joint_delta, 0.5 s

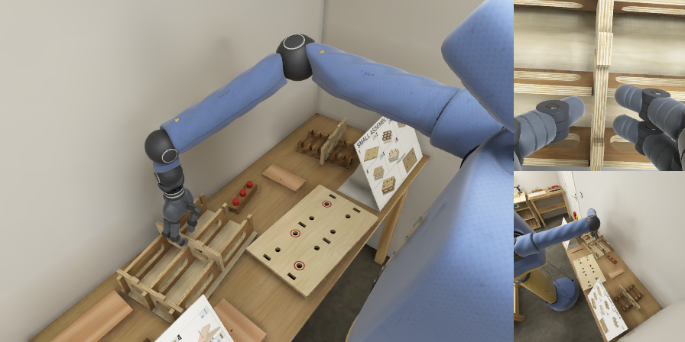R joints 94 3 -110 83 -70 7 67, 762 160 167, -1 1 -100, -23 97 1, 26, tips 0 -25 176, 15 23 178, -15 24 178. Torso joints 853. Base. Camera 45 472 1083, 56 -49 -67, -70 -72 -5

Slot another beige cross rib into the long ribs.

R502494499490494504495498t500502500i500498500m500498500 B500500500
